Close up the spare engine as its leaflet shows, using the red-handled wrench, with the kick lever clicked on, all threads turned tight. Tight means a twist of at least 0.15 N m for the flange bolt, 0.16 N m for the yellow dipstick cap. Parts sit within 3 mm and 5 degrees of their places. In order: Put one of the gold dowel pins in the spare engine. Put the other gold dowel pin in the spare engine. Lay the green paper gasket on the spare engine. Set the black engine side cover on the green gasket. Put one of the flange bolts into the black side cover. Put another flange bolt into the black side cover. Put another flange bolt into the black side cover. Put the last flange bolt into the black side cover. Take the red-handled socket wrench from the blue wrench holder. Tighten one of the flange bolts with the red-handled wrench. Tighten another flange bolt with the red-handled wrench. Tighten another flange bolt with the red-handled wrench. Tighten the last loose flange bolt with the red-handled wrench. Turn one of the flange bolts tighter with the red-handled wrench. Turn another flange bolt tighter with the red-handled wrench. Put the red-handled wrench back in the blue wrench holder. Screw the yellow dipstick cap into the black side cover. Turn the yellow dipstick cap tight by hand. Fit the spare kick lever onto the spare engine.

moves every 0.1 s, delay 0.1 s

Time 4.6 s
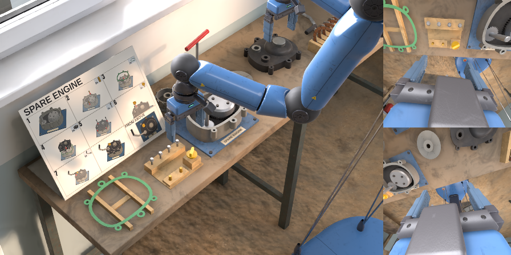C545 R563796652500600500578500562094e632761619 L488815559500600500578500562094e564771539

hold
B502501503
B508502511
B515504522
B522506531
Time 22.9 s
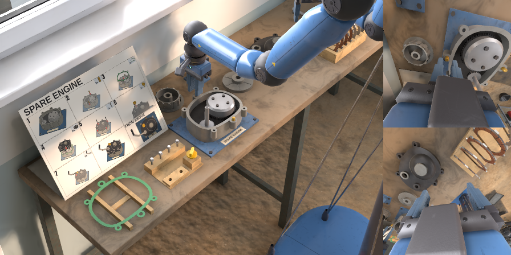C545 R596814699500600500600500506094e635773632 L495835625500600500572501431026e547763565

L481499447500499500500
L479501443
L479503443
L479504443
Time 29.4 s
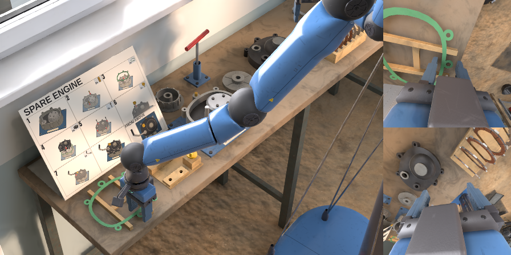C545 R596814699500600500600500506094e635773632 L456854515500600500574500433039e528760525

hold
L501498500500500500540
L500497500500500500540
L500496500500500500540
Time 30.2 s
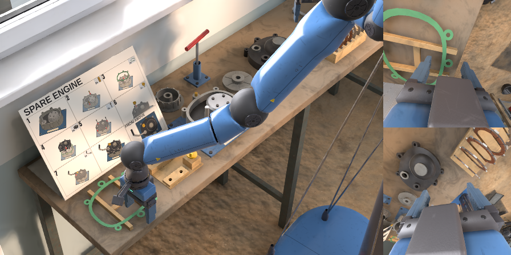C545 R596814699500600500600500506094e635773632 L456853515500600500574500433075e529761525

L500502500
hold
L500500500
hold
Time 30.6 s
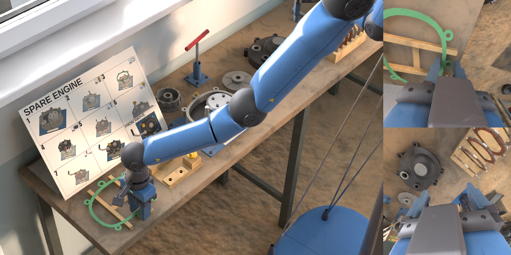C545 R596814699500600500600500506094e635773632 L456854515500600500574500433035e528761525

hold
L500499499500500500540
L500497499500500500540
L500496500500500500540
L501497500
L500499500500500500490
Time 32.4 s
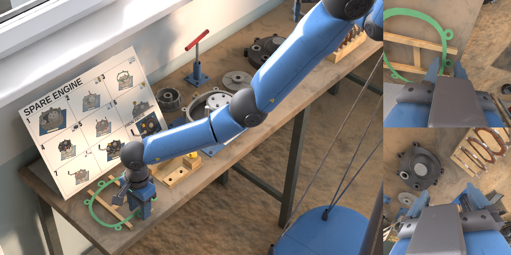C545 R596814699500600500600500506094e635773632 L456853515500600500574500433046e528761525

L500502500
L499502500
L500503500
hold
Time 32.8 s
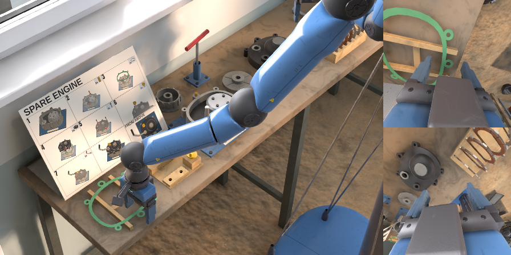C545 R596814699500600500600500506094e635773632 L456854515500600500574500433072e528761525

hold
hold
hold
L500498500501500500540
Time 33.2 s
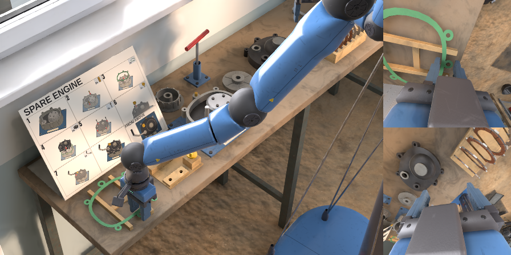C545 R596814699500600500600500506094e635773632 L456854515500600500574500433035e528760525

L500497500501500500540
L500497500500500500540
L500497500
L500499500
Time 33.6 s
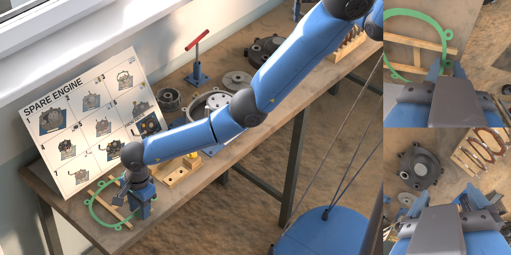C545 R596814699500600500600500506094e635773632 L456853515500600500574500433042e528761525

L500502500500500500485
L500503500
L500503500
hold
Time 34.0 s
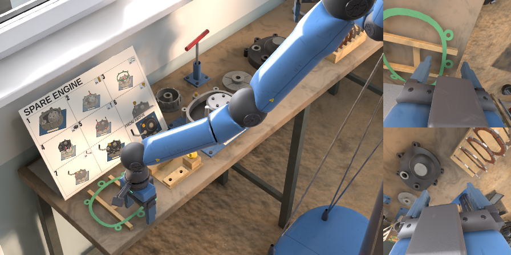C545 R596814699500600500600500506094e635773632 L456854515500600500574500433071e528761525

hold
hold
hold
L501498500500500500540
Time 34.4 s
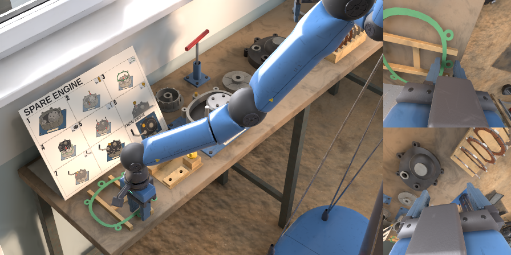C545 R596814699500600500600500506094e635773632 L456854515500600500574500433034e528760525

L501497500500500500540
L500497500500500500540
L500497500
L500499500500500500495
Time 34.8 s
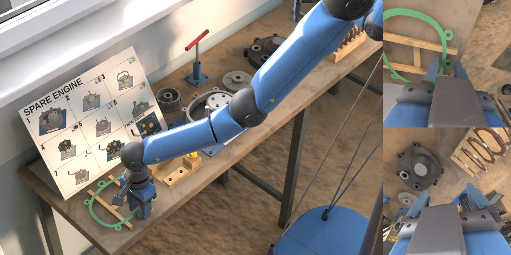C545 R596814699500600500600500506094e635773632 L456853515500600500574500433047e528761525

L500502500
L500503499
L500503499
hold
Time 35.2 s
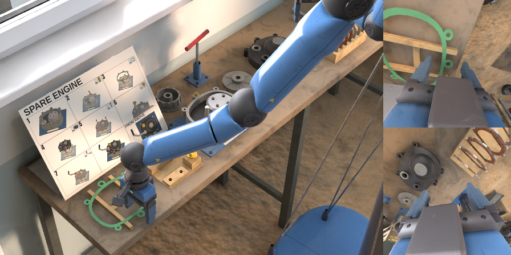C545 R596814699500600500600500506094e635773632 L456854515500600500574500433074e528761525

hold
hold
hold
hold
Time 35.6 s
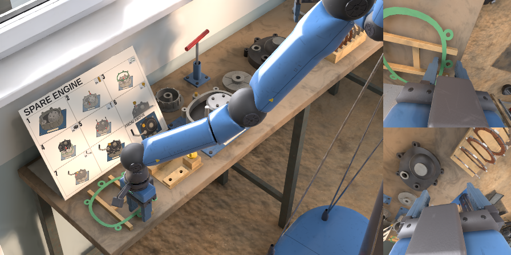C545 R596814699500600500600500506094e635773632 L456854515500600500574500433036e528760525

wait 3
L500498500500500500540
L500497500500500500540
L501496500500500500540
L501497500
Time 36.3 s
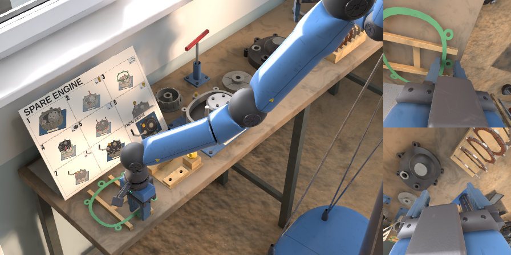C545 R596814699500600500600500506094e635773632 L456853515500600500574500433035e528761525

L500500500500500500487
L500502500
L500503500
L500503500
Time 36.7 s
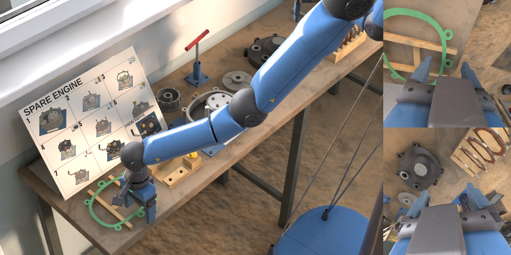C545 R596814699500600500600500506094e635773632 L456853515500600500574500433075e528761525

hold
hold
hold
L500498500500500500540
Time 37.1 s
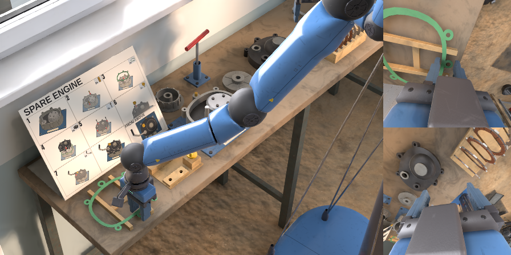C545 R596814699500600500600500506094e635773632 L456854515500600500574500433035e528760525

L500497500500500500540
L500497500500500500540
L501497500
L501499500
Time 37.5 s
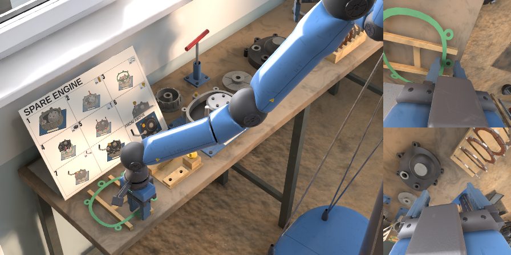C545 R596814699500600500600500506094e635773632 L456853515500600500574500433035e528761525

L500502500500500500487
L499503500
L500503500
hold
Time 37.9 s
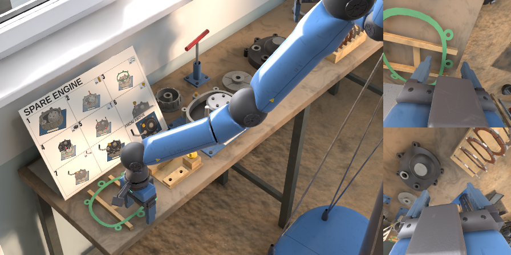C545 R596814699500600500600500506094e635773632 L456854515500600500574500433075e528760525

hold
hold
hold
L500498500500500500540
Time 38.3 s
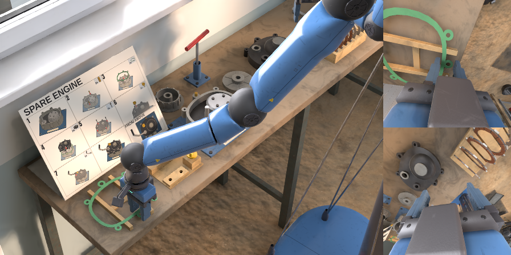C545 R596814699500600500600500506094e635773632 L456854515500600500574500433035e528760525

L500497500500500500540
L500497500500500500540
L501497500
L501499500500500500497
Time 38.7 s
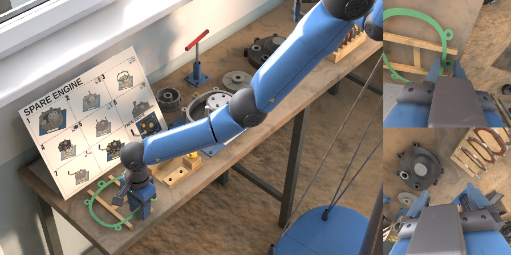C545 R596814699500600500600500506094e635773632 L456853515500600500574500433038e528761525

L500502500
L499503500
L500503500
hold
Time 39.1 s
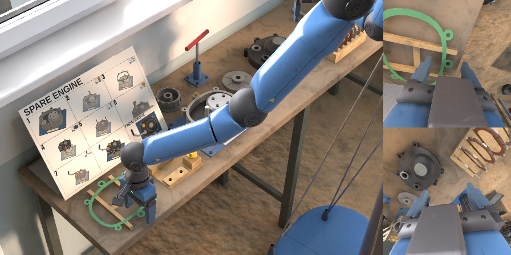C545 R596814699500600500600500506094e635773632 L456854515500600500574500433068e528761525

hold
hold
hold
L500498500500500500540
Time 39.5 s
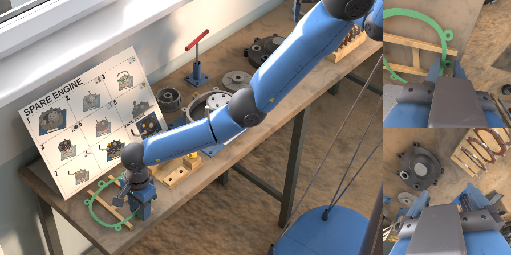C545 R596814699500600500600500506094e635773632 L456854515500600500574500433035e528760525

L500497500500500500540
L500497500500500500540
L500497500
L500499500500500500493
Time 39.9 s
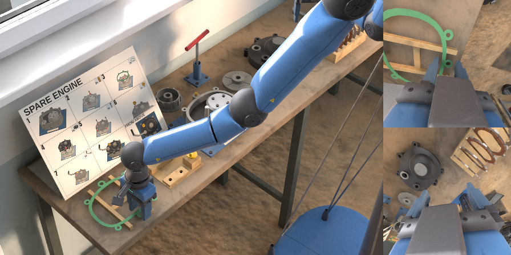C545 R596814699500600500600500506094e635773632 L456853515500600500574500433049e528761525

L500502500
L500503499
L500503499
hold
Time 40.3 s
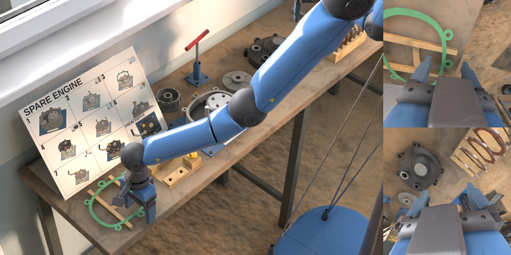C545 R596814699500600500600500506094e635773632 L456854515500600500574500433069e528761525

hold
hold
hold
L500499500500500500540
L500498500500500500540
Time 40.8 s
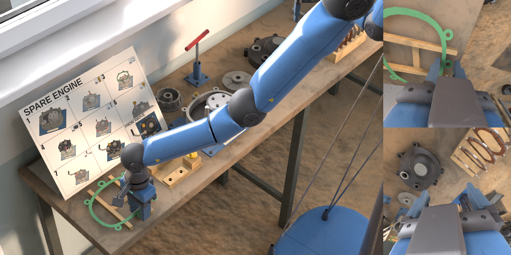C545 R596814699500600500600500506094e635773632 L456854515500600500574500433035e528760525

L500497500500500500540
L500497500500500500540
L501498500500500500540
L501498500500500500476
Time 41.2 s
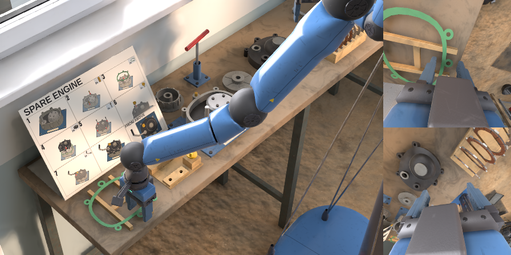C545 R596814699500600500600500506094e635773632 L456853515500600500574500433059e528761525

L500499500
L500501500
L500502500
L500502500
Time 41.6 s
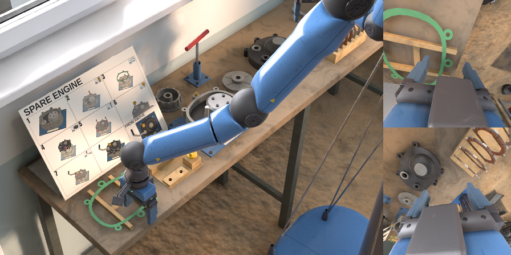C545 R596814699500600500600500506094e635773632 L456853515500600500574500433085e529761525

L500502500
L500502500
hold
hold
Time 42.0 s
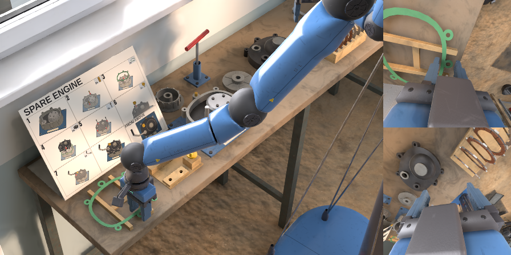C545 R596814699500600500600500506094e635773632 L456854515500600500574500433035e528760525

hold
L500499500500500500540
L500498500
L501497500
hold
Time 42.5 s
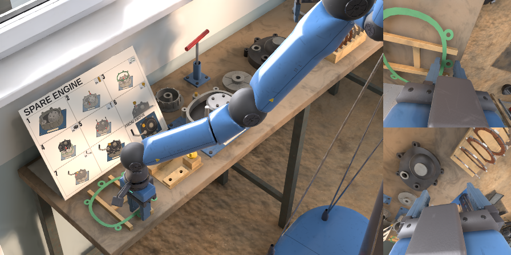C545 R596814699500600500600500506094e635773632 L456853515500600500574500433035e528760525

L500499500
L500499500500500500488
L500500500
L500502500
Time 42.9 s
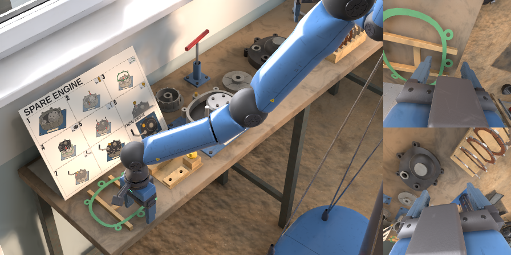C545 R596814699500600500600500506094e635773632 L456853515500600500574500433075e528761525

L500502500
L500502500
L500501500
hold
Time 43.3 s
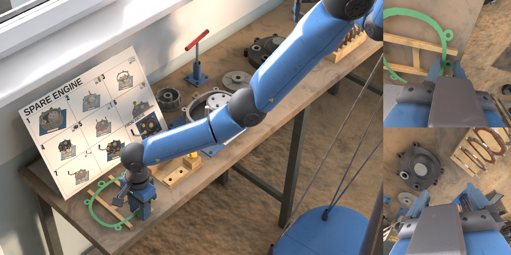C545 R596814699500600500600500506094e635773632 L456854515500600500574500433034e528760525

hold
L500498500500500500540
hold
L500498500
L501498500
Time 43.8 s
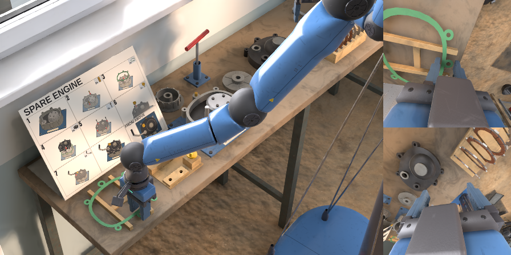C545 R596814699500600500600500506094e635773632 L456854515500600500574500433039e528760525

L501498500500500500489
hold
L500501500
hold
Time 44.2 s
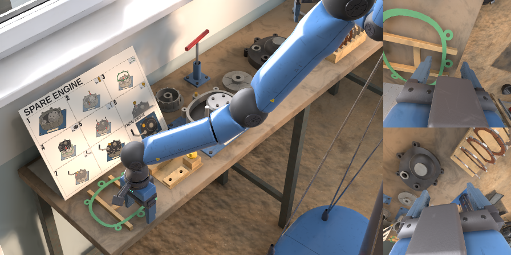C545 R596814699500600500600500506094e635773632 L456853515500600500574500433074e529761525

L500502499
L500502499
L500501500
hold
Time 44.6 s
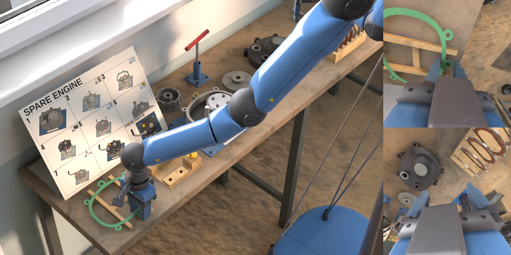C545 R596814699500600500600500506094e635773632 L456854515500600500574500433035e528760525

hold
L500498500500500500540
L500497500
hold
L500499500500500500496
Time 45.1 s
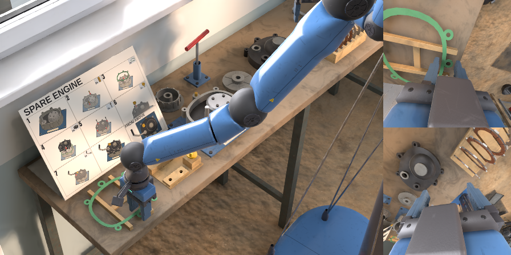C545 R596814699500600500600500506094e635773632 L456853515500600500574500433046e528761525

L500499500
hold
L501500500
L501501500
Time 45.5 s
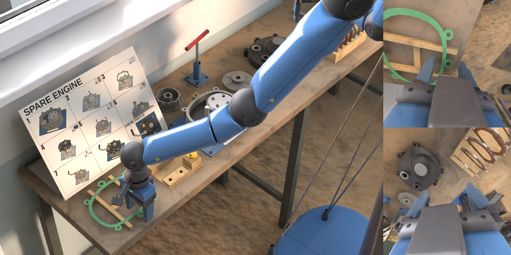C545 R596814699500600500600500506094e635773632 L456853515500600500574500433053e528761525

L500502500
L500502500
hold
hold
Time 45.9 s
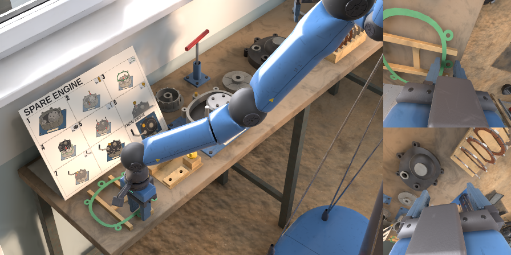C545 R596814699500600500600500506094e635773632 L456854515500600500574500433035e528760525

hold
L500500500500500500495
hold
hold
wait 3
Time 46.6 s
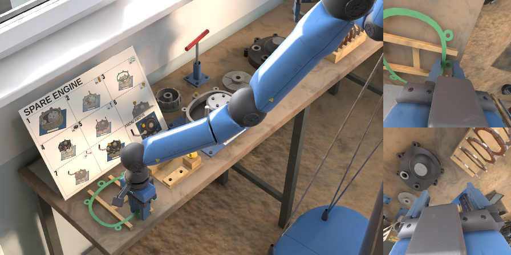C545 R596814699500600500600500506094e635773632 L456854515500600500574500433030e528760525

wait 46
L500498500
L500495500
L500493500
L501493500
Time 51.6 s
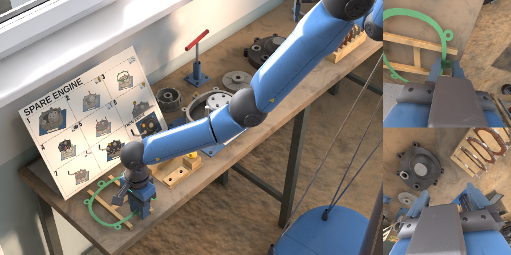C545 R596814699500600500600500506094e635773632 L456853515500600500574500433030e528761525

L500492499
L500492499
hold
hold
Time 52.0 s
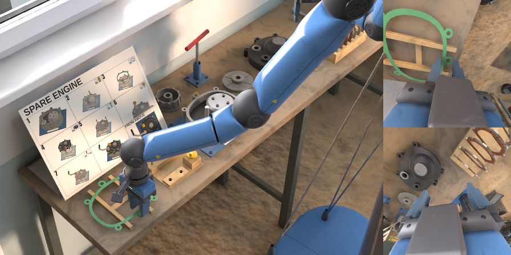C545 R596814699500600500600500506094e635773632 L456849515500600500574500433030e530762525

hold
L500500500500500500540
L501501500500500500505
L501503500
L501504500
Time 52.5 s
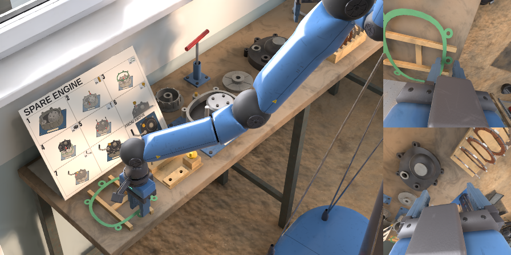C545 R596814699500600500600500506094e635773632 L456850515500600500574500433039e530762525

L500503500
L500503500
L500503500
L500503500
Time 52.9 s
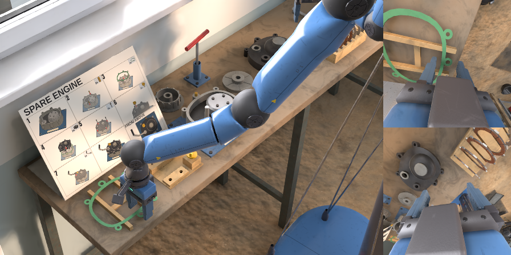C545 R596814699500600500600500506094e635773632 L457852515500600500574500433044e530762525

L499502500
L500501500
hold
hold
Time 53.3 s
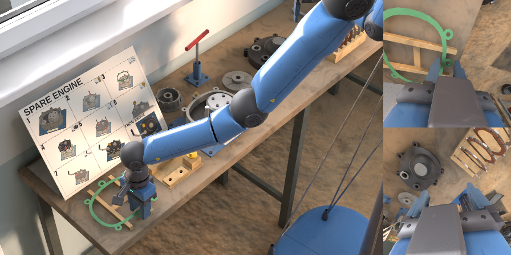C545 R596814699500600500600500506094e635773632 L456853515500600500574500433035e529761525

hold
L500499500500500500540
L500498500
L500498500
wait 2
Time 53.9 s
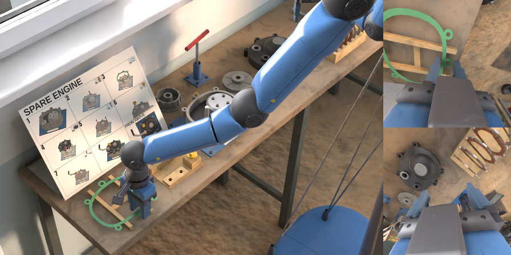C545 R596814699500600500600500506094e635773632 L456852515500600500574500433035e529761525

L500500500500500500488
hold
L500501500
hold
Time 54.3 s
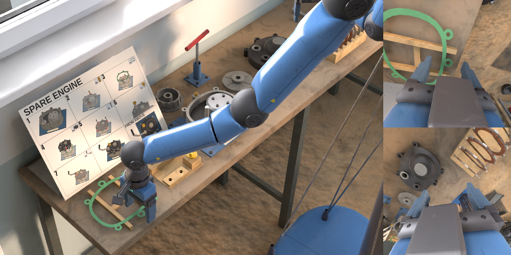C545 R596814699500600500600500506094e635773632 L456852515500600500574500433071e529761525

L500501500
hold
hold
hold
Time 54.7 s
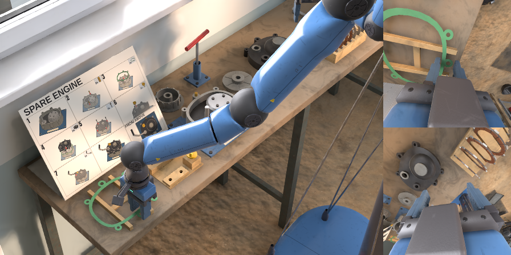C545 R596814699500600500600500506094e635773632 L456853515500600500574500433035e529761525

L500499499500500500540
L501498499
L501497500
hold
L500500500500500500486
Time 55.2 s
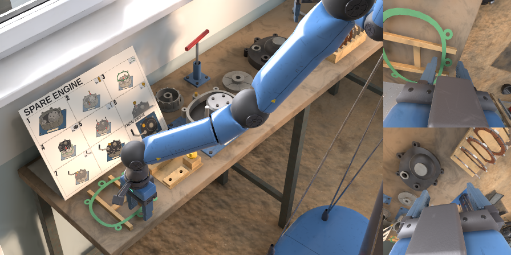C545 R596814699500600500600500506094e635773632 L457852515500600500574500433056e529761525

hold
hold
L500501500
hold
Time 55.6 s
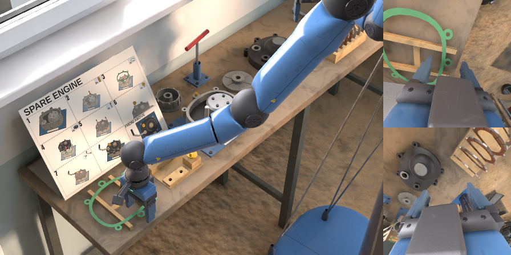C545 R596814699500600500600500506094e635773632 L456852515500600500574500433063e529761525

L500501500
hold
hold
hold
L500501500
